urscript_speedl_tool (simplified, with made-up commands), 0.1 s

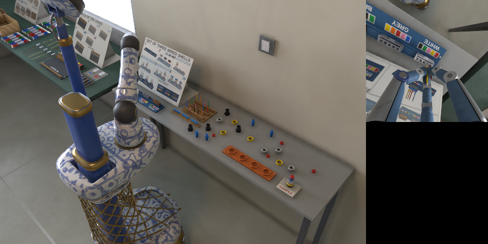R -355 1234 1812, 0 100 -1, -71 1 71, 0, tips 0 -7 146, 6 3 146, -7 4 146. Base. Camera 2099, -3 66 75, 100 4 0

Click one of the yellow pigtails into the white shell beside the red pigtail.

speedl(in_tool([-0.002, 0.001, 0.009, 0.00, 0.00, 0.00]), a=5)
rq_move(255)
set_thumb([0.000, 0.000, 0.000])
set_index([0.000, 0.000, 0.000])
set_middle([0.000, 0.000, 0.000])
set_base([0.000, 0.000, 0.00])
